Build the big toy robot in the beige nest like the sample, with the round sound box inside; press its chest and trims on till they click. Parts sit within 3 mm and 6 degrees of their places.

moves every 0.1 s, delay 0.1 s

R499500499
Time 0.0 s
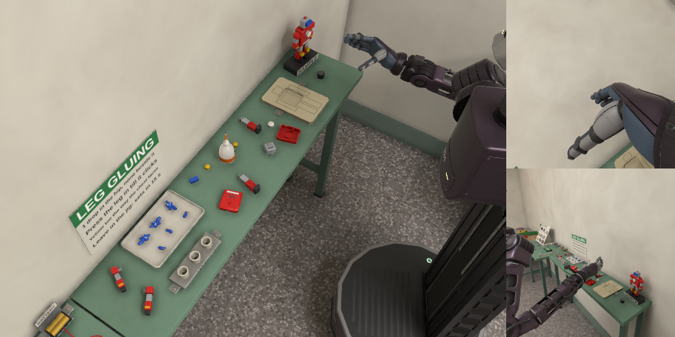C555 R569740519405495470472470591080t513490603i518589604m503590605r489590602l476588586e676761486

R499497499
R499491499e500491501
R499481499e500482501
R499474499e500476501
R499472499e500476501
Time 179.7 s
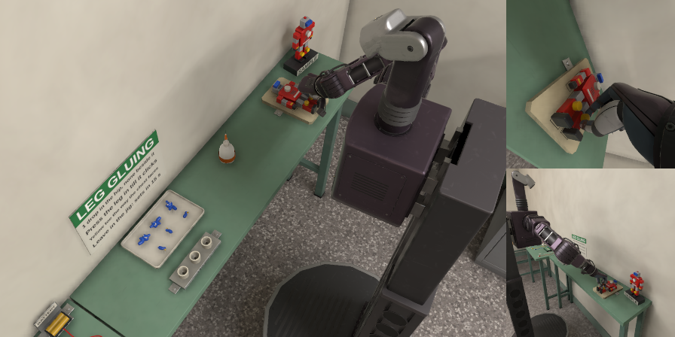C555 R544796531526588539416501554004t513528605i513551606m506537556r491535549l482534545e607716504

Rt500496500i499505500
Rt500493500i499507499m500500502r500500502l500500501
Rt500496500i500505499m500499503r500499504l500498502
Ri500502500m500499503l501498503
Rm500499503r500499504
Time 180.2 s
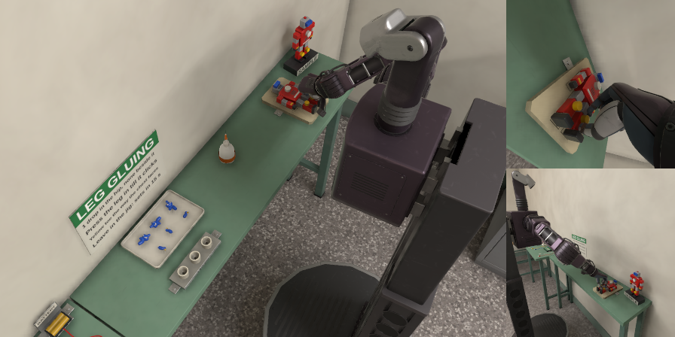C555 R544796531526588539416501554012t513522605i512558605m506537558r491534552l482533546e607716504

Ri500499500r500500502l500500501
Rr500500502l500500501
Rm499500502l500500501
Rt500498500l500500501
Rl500500501
R499497499m500501501
R499492500
R495488499499501502500l500501501
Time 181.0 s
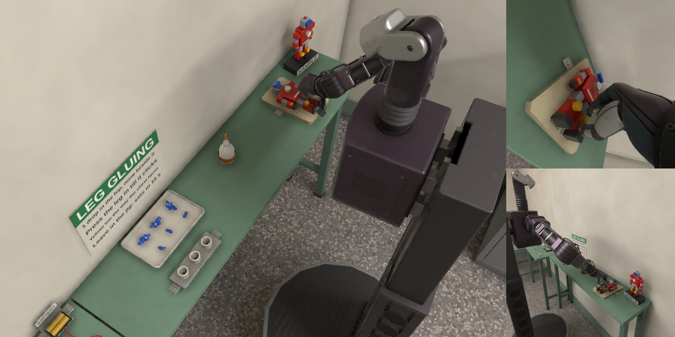C555 R544796531526588539416501555012t513522604i513558605m505536562r492534555l482532549e607715505

R485487498497504505500
R474487496494507508500t500501500
R465487497492509511500t500501500
R462489500491510514500
R462492504491510516500
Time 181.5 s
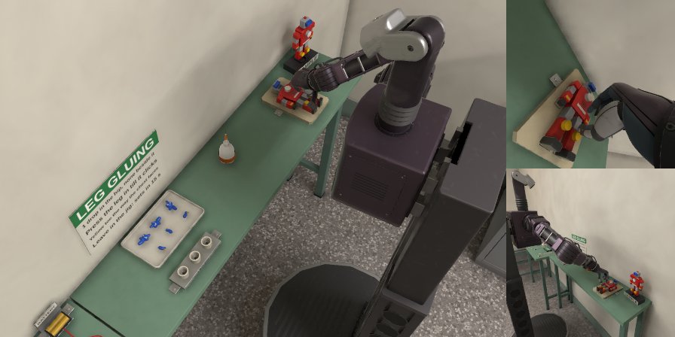C555 R534790530519594529422496562013t513521604i513558605m505536562r492534555l482533550e604718505

R465495508492510517500
R470497512493509517500
R476500515493509518500
R483501516494508518500
R491502516495508518500
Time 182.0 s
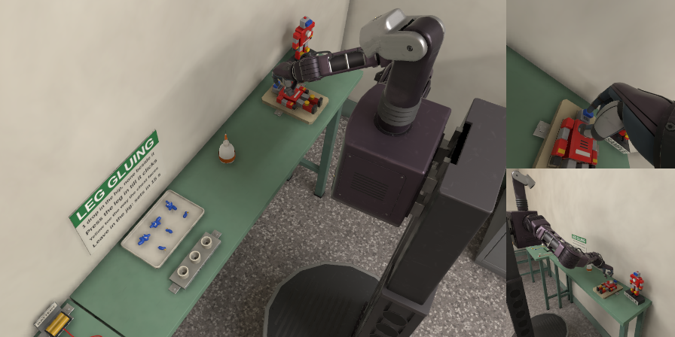C555 R518789535495599514436486575013t513521604i513558605m505536562r492534555l482533550e600726503

R497501514495508519500
R502498513496508519500
R505493512496507519500
R507491511497506518500
R507491509497505517500
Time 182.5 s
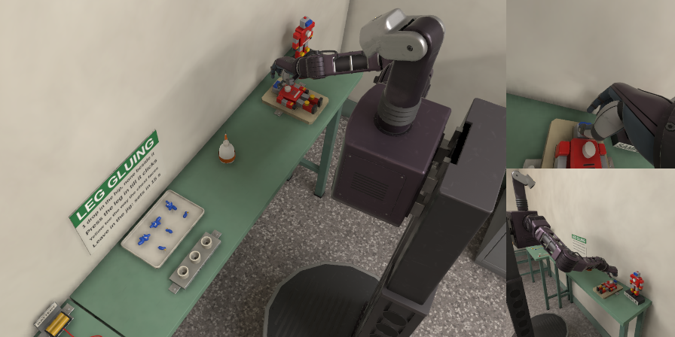C555 R517787542466594509452474584013t513521604i513558605m505536562r492534555l482533550e605728500

R505493507498504514500
R503496504499502510500
R500499501500501506500
hold
R499500499
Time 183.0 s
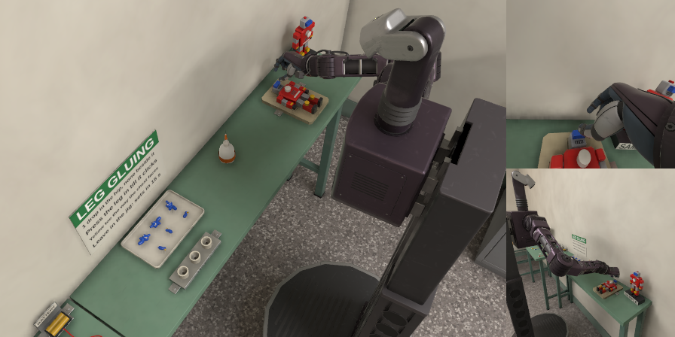C555 R518785545450586509461469587013t513521604i513558605m505536562r492534555l482533550e608732495

R500500499
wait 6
R499500500
hold
hold
R499499499
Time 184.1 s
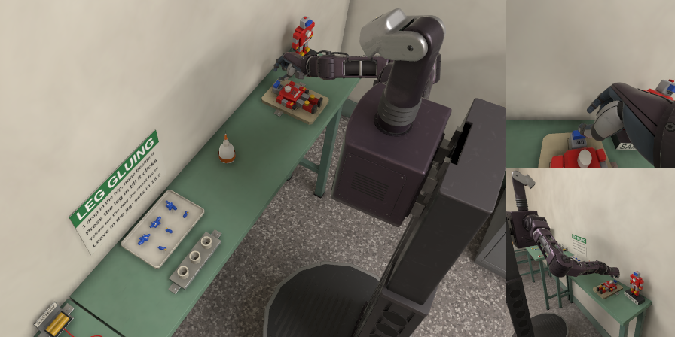C555 R518785545450586509461468587013t513521604i513558605m505536562r492534555l482533550e608733495

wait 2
Rt502501500i500501500
Rt518507500i500513500m500498507r500499503
Rt537525490i501535495m498518535r499504523l500499509
Rt541540477i504552483m497561541r496535544l495513531
Rt524550465i509547477m499587516r495573533l486548534
Rt497546465i507524485m500571492r495582503l481567512
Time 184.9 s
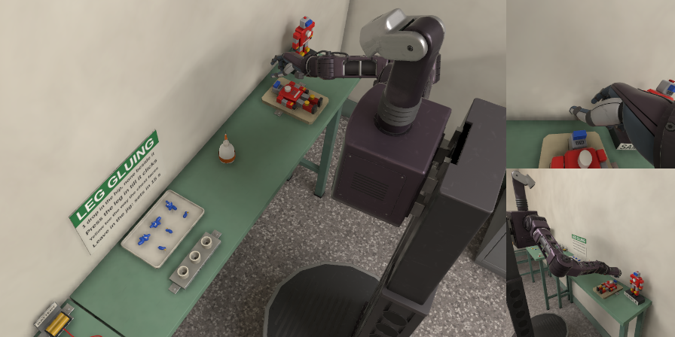C555 R518785545450586509461468587023t555550591i515601597m502571606r490549593l481537572e608732495

Rt490528478i506509493r497552486l487553493
Rt493511492i502501499l496525488
Rt498497503i497487511m500489507r500498501
Rt495484510i492460522m500452514r501471514l502491506
Rt487472510i493436519m501421493r504432503l509455510
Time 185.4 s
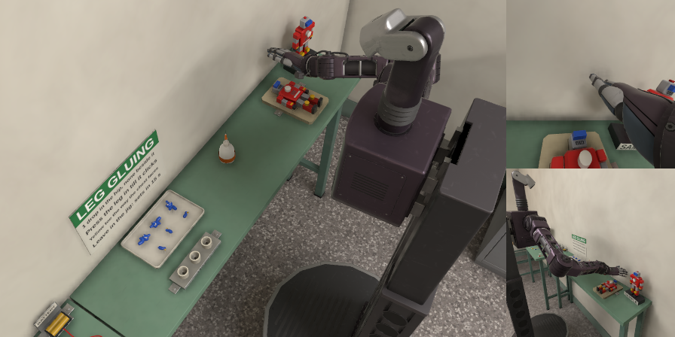C555 R518785545450586509461468587017t550583566i519610592m503616596r486613589l465599576e608732495

Rt477464503i497437507m502430465r505426473l515436487
Rt476467495i500461499r505450459l512449469
Rt483477495i501483497r502483468l510478468
Rt490488496i500496499m500498493
Rt495498498m500500495r500499494
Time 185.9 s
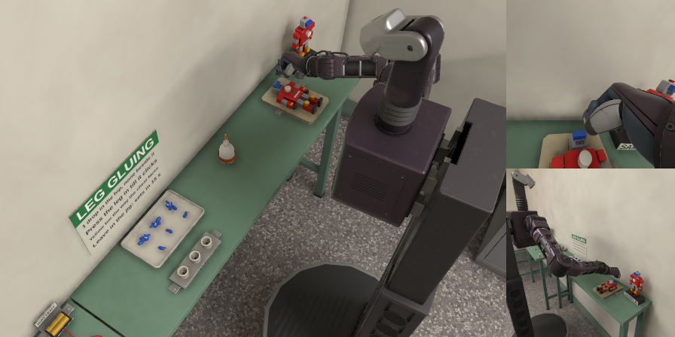C555 R518785545450586509461468587000t522540570i514543605m505537567r492534561l481533555e608732495

R499501499t498499499i500498499r500500496l500500496
R499505499t499499499
R500510498i500499500
R500515498499501500500i500499500
R500518499i500499500
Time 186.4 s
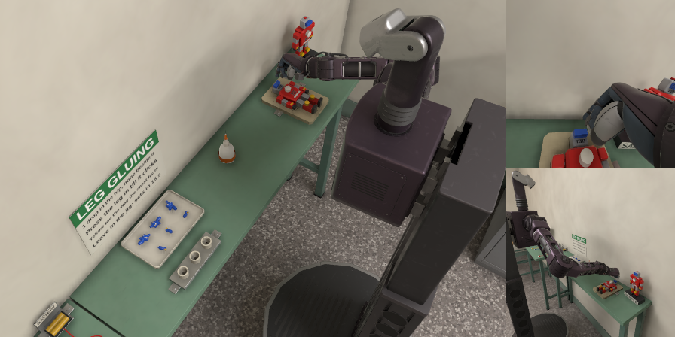C555 R518788544450586509461468587000t518537568i514540605m505537562r492533556l481533550e607735494

R499518499i500499500
R500517499i500501500
R500514499e495508496
R500512499e495506497
R500514499i500501500e495507497
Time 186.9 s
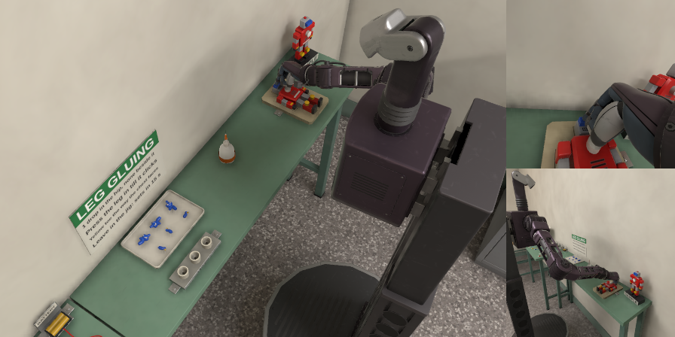C555 R518794545449586509462468587000t518537568i515539604m505537562r492533556l481533550e604740492

R500515499e495508496
Re496507496
hold
hold
R500515499
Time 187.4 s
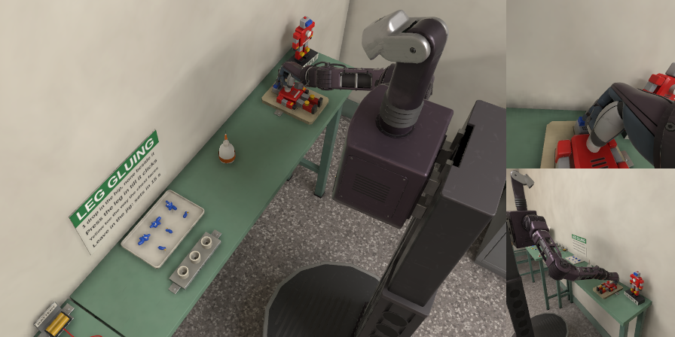C555 R518795545448585509462467587000t518537568i515539604m505537562r492533556l481533550e604740491

hold
Ri499501500
hold
R499511499
R500506499
R500500499
R500494499
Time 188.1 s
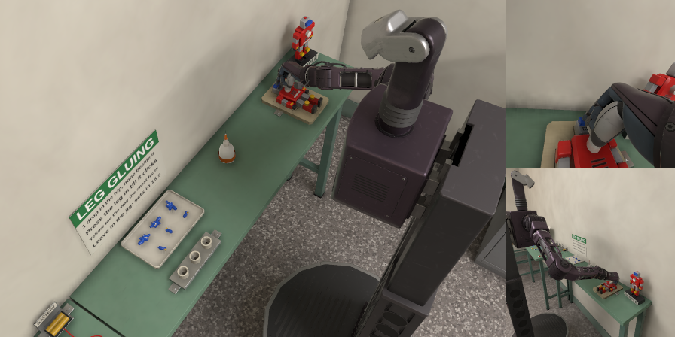C555 R518795545449586509462468587000t518537568i515538604m505537562r492533556l481533550e604740492

R500491499
R500489499
R502490497i500501500
R504492495i500502501
R510494491
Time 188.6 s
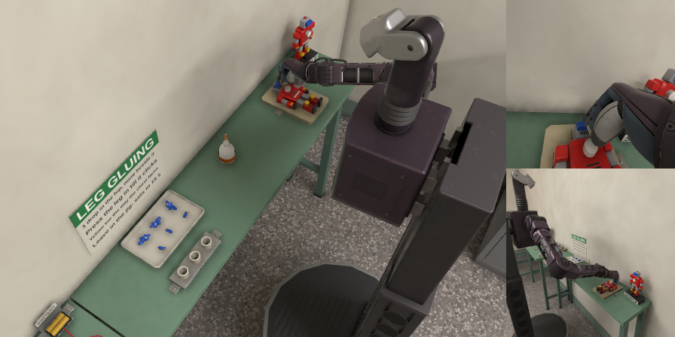C555 R519791544450586508462469587000t518537568i515538604m505537562r492533556l481533550e607736493

R516497488i500501501
R518500487i500501500e518496492
R516503488e515499491
R510508492e508504492
R504513496i500499500e500509492
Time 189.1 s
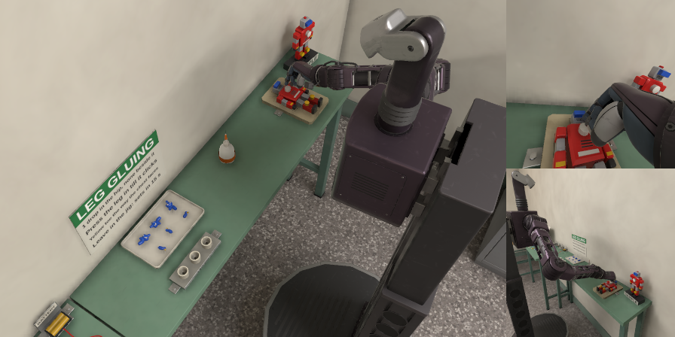C555 R526791539450586508462469587000t518537568i515540604m505537562r492533556l481533550e614736489

R500515499e496511494
R499514500i500499500e495510494
R500515499i499501500e495510495
R500517499i499501500e495510495
R499518499i499502501e495509496
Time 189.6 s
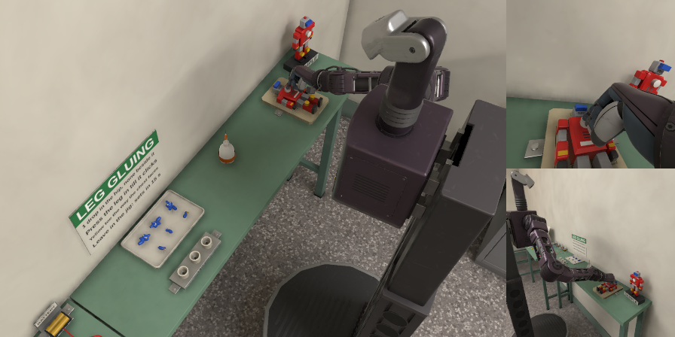C555 R526794539448585509462467587000t518537568i515539604m505537562r492533556l481533550e613739487

hold
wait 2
R500518500
hold
R500514500
R500509500
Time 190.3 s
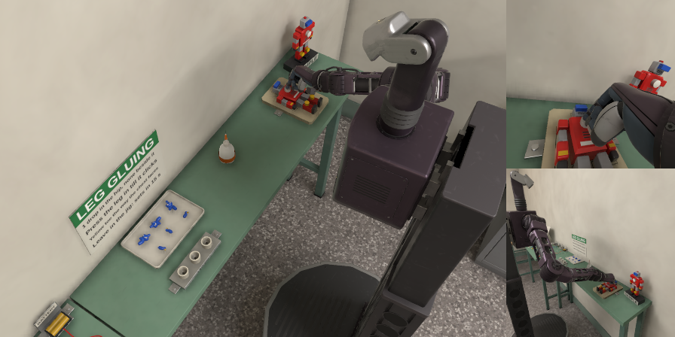C555 R526794539448585510462467586000t518537568i514540605m505537562r492533556l481533550e613739487

R500503500
R499497500
R499493499
R499491499i500501500
R503491496
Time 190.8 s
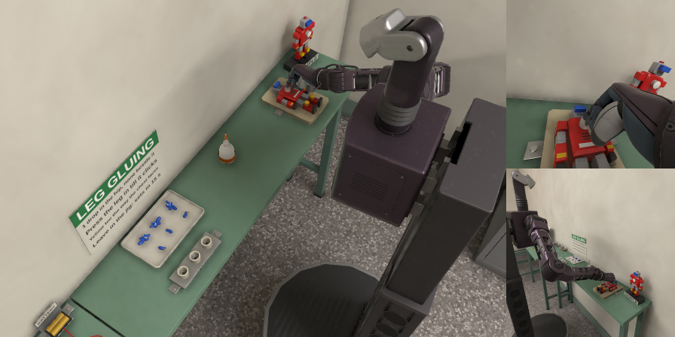C555 R526792539450586508462469587000t518537568i514541605m505537562r492533556l481533550e614736489

R508493495i500499500
R517495492
R526497490
R530499488
R529501487
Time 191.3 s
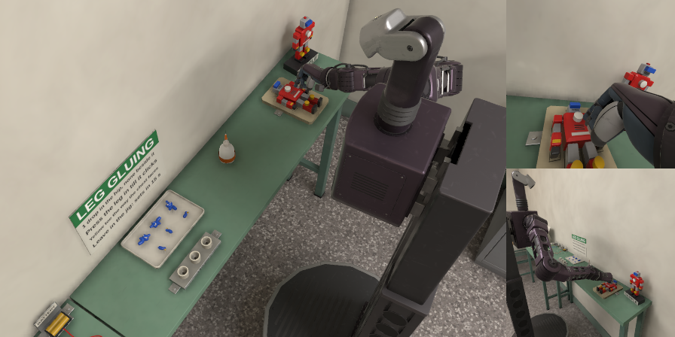C555 R536790535450586508462469587000t518537568i514540605m505537562r492533556l481533550e622732484

R526503489
R522506491
R515510494
R508515496
R503517498
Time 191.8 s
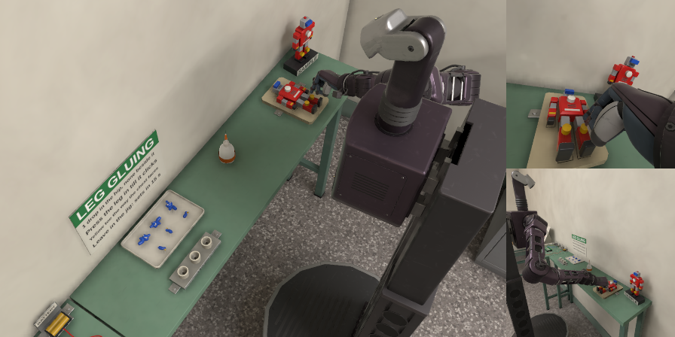C555 R546793532450586509462469587000t518537568i514540605m505537562r492533556l481533550e628734477

R500516499
R500514499
R500517499
R500517500499500499500
Ri500499500
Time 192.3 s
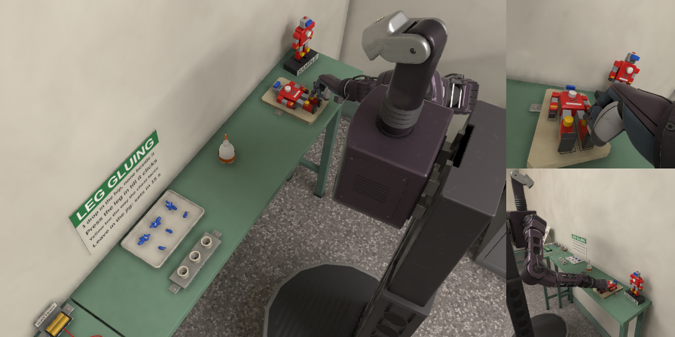C555 R546795531448585510462467586000t518537568i514541605m505537562r492533556l481533550e627737475

hold
hold
Ri499500500
R500517500
R500518500
R500519500
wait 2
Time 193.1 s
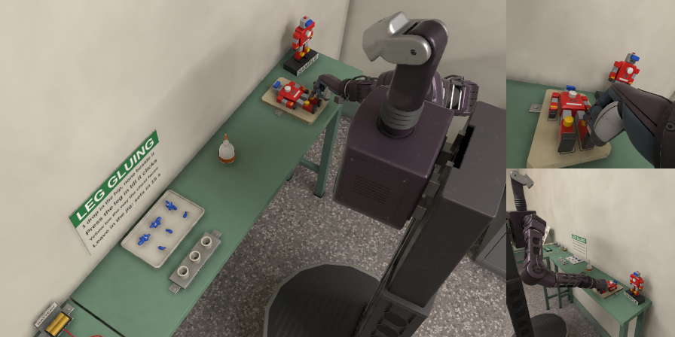C555 R546795531448585510462466586000t518537568i514541605m505537562r492533556l481533550e627738474

hold
hold
hold
R499514500
R499509500
R499502500
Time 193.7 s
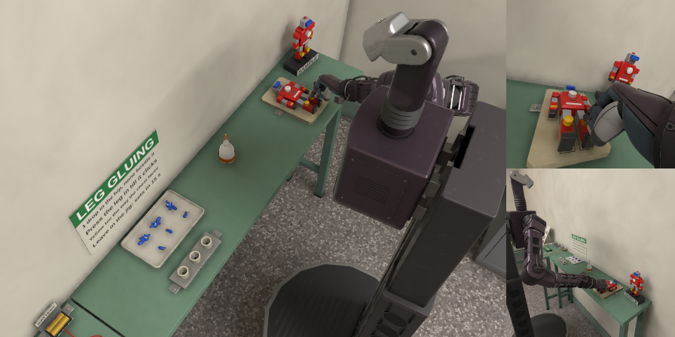C555 R546795531448585510462467586000t518537568i514541605m505537562r492533556l481533550e627737475

R499496500i500499499e504489507
R499493500
R498491498
R496491494
R493493490
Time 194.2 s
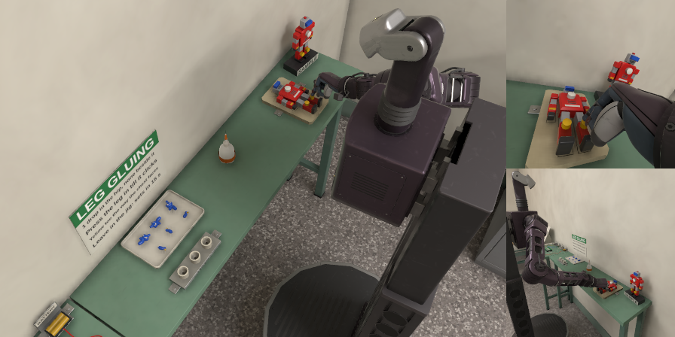C555 R546793531449586509462469587000t518537568i515538604m505537562r492533556l481533550e629733477

R490497487
R488500484
R489506486
R493511491
R496515496
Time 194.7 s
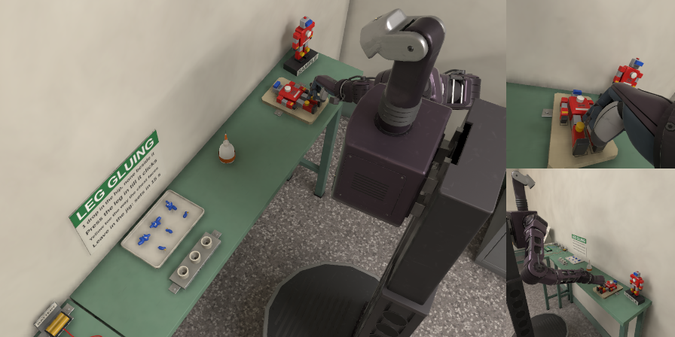C555 R542793525449586509462469587000t518537568i515538604m505537562r492533556l481533550e628736474

R499515499
R499513499
R500516499i499505502
R500516499
R500516500
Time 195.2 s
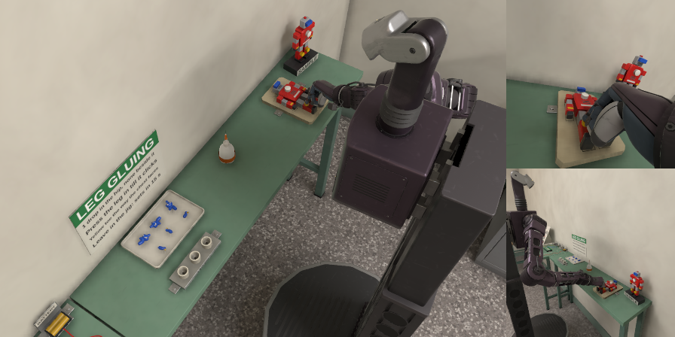C555 R541795525448585510462467586000t518537568i515539604m505537562r492533556l481533550e627739473

Ri499503501
R499516501
hold
hold
R499511501
R499507500
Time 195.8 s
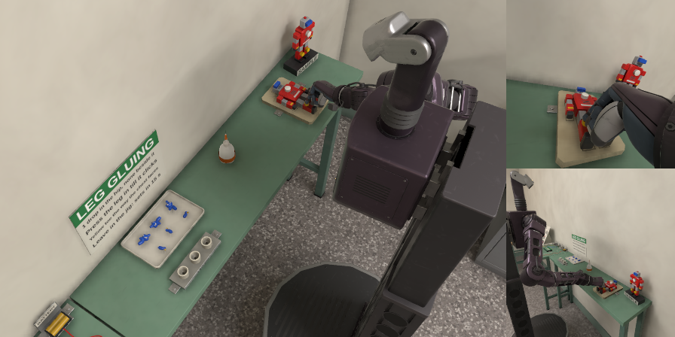C555 R541795525448585510462467586000t518537568i515539604m505537562r492533556l481533550e627739473

R499501501i499503501
R499496500i499504501
R499493500
R499490499i500502500
R500490499i500501500
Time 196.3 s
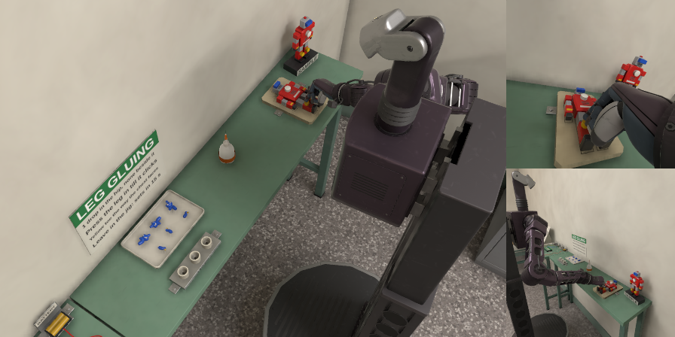C555 R541793525449586508462469587000t518537568i514540605m505537562r492533556l481533550e628736474

R501488501499500500500
R506485508497500499500
R512482516494499499500i500501501
R520484527490499499500
R526490534487499499500
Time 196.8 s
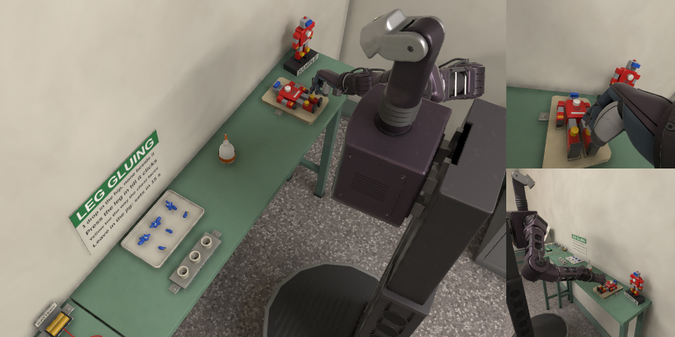C555 R546786530450587502461476589000t518537568i515540604m505537562r492533556l481533550e631724482

R527496535486499499500
R523500530488499499500
R515501521492500499500
R510501513495500499500
hold
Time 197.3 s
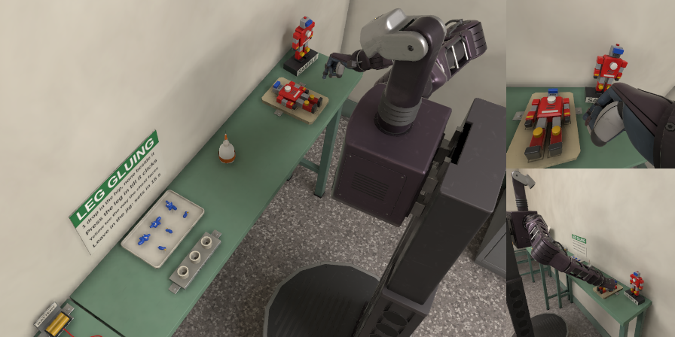C555 R556785543451586486460492591000t518537568i515540605m505537562r492533556l481533550e626708494

R501500501
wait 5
Rt499500502i499503501
Rt499498515i498514503
Rt497484532i497531503
Rt496464534i499539500l501500500
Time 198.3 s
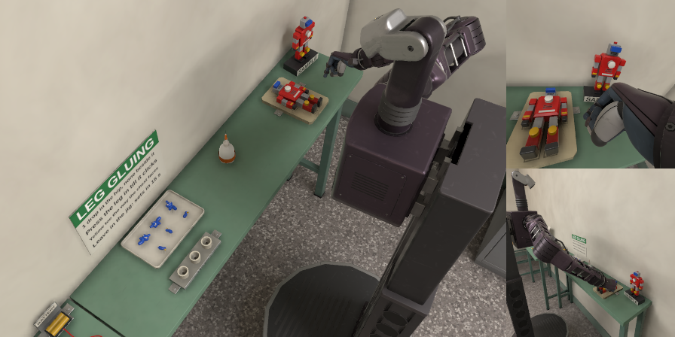C555 R557786543451586485460493591000t517537576i513548607m505537562r492533556l481533550e625707495

Rt496456520i500535496
Rt498470506
Rt499484498i500511497
Rt500493498
Rt500496499
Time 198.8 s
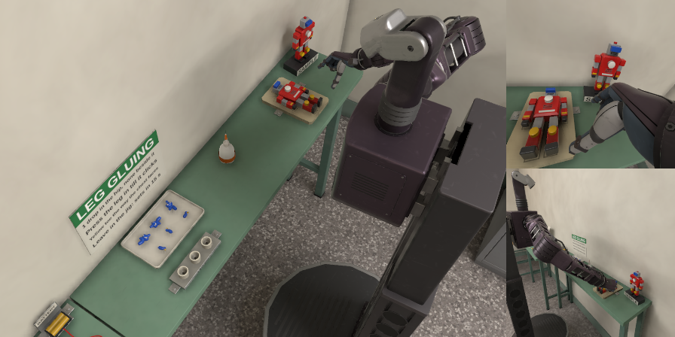C555 R557786543451586485460493591056t513493604i513586605m505537562r492533556l482533550e626707495

hold
hold
hold
hold
hold
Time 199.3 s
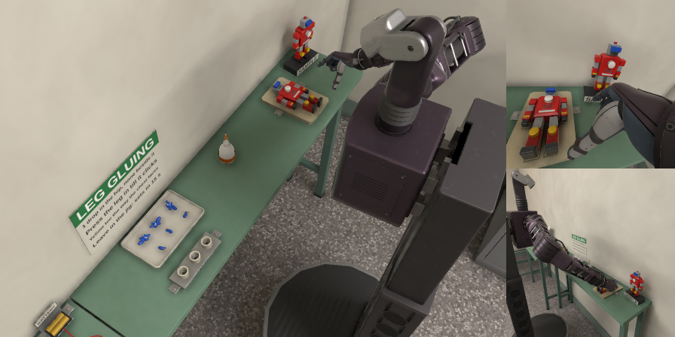C555 R557786543451586485460493591061t513490603i513589604m505537562r492533556l482533550e626707495

hold
hold
hold
hold
hold
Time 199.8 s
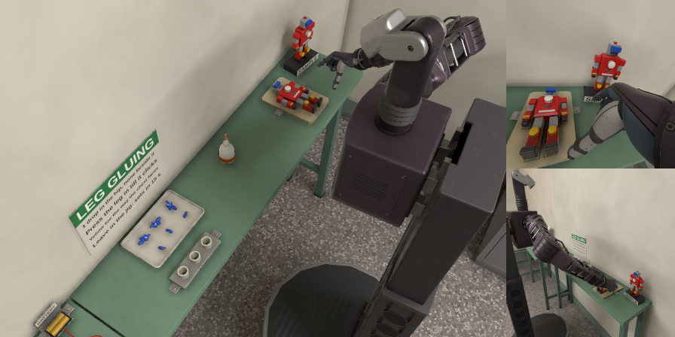C555 R557786543451586485460493591061t513490603i513589604m505537562r492533556l482533550e626707495

done
